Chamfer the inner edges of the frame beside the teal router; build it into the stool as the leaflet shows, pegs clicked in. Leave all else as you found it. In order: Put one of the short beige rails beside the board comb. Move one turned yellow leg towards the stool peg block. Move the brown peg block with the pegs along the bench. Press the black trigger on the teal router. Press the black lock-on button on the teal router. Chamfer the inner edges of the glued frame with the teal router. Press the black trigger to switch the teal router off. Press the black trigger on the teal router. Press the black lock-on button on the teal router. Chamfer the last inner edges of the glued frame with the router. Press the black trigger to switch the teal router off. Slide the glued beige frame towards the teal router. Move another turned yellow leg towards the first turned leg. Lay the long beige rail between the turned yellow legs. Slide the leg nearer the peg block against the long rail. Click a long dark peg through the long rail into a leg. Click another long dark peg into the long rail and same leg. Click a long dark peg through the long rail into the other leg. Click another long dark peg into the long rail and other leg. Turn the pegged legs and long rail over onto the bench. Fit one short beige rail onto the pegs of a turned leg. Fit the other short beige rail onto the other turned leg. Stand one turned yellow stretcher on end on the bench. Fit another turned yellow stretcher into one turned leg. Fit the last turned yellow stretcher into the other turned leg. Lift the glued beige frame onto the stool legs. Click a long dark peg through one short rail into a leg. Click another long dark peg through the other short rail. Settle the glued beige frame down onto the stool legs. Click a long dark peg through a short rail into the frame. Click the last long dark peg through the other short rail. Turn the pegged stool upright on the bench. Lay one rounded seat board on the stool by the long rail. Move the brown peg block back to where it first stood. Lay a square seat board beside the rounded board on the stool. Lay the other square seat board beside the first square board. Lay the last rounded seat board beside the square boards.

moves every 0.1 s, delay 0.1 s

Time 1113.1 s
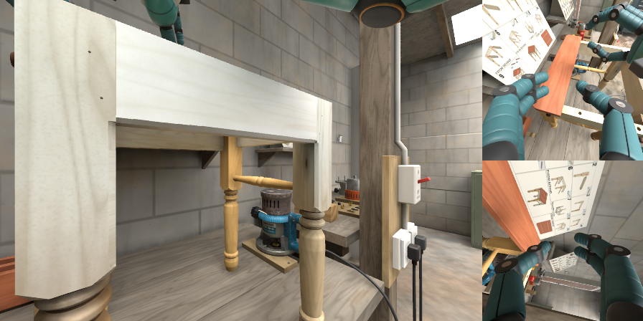C500 R465437346485519597488402517035t500473646i512525647m488525647e545449296 L426438329556546569577501436040t500529645i512471647m488472646e372474252 E496500

R499482501e490508490 L500483501e505480494
R499492504499500500500e490512488 L499493504499499500500e505485492
R499504506498500499500e490521490 L500503507498500500500e504493496
R499510505e493520496 L500508506498500500500e503501500
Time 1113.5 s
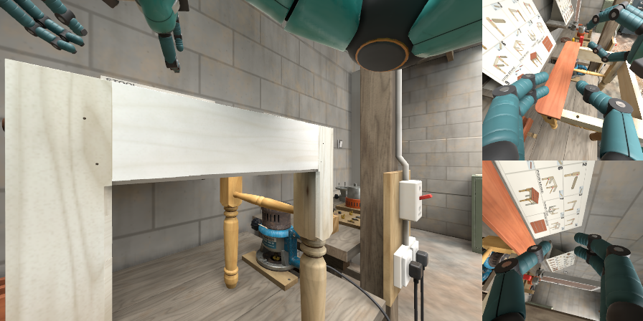C500 R466442346485519597488402518035t500473646i512525647m488525647e540465291 L426443328556546569577501436040t500529645i512471647m488472646e374477248 E496500

hold
hold
hold
E501500
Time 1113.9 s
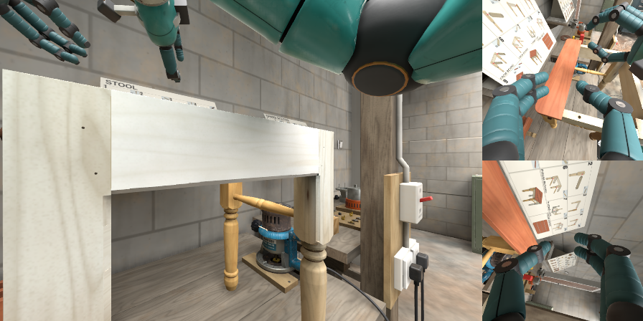C500 R465446347486520597487403519035t500473646i512525647m488525647e538471290 L426447330556547568577500436040t500529645i512471647m488472646e374478248 E496500

E513508
E540526
E574548
E605568
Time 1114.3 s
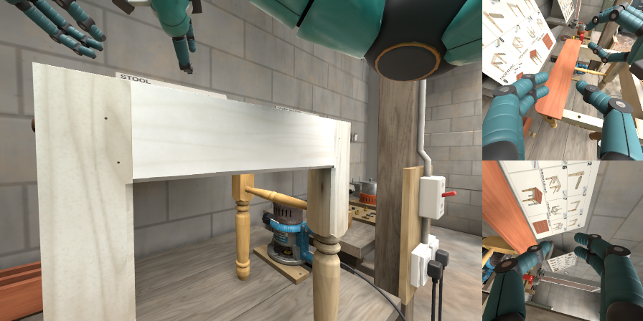C504 R477444350495520598489403520035t500473646i512525647m488525647e544470286 L436445336562547562571500429040t500529645i512471647m488472646e377477260 E502504

E624581
E627583
E615575
E588557
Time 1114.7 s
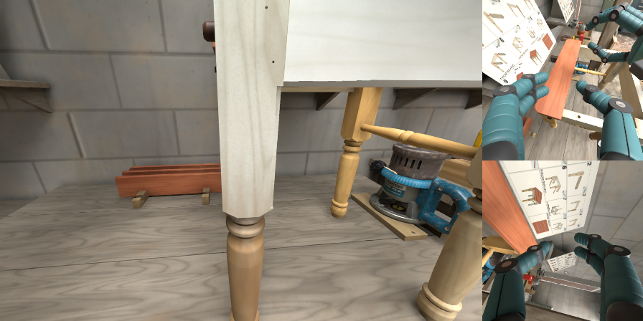C523 R542436346544520587500403522035t500473646i512525647m488525647e569461257 L500436354585547523526500403040t500529645i512471647m488472646e411468317 E532523

E553534
hold
hold
hold
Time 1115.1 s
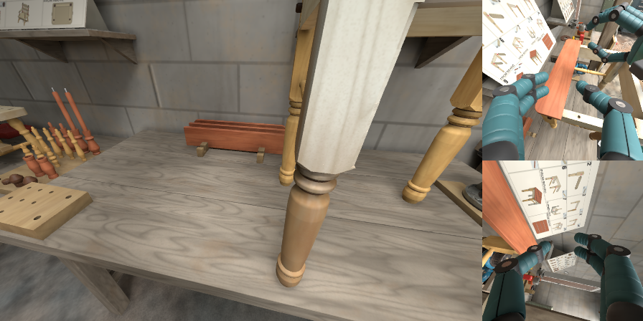C532 R569432334564520574505403522035t500473646i512525647m488525647e574458241 L530433352588547502502500400040t500529645i512471647m488472646e435464337 E546532

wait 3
Lt500501501m500499501
Lt500514503i500487502m500487503
Lt500541499i500465499m500463500
Lt500560488i500443491m500442491
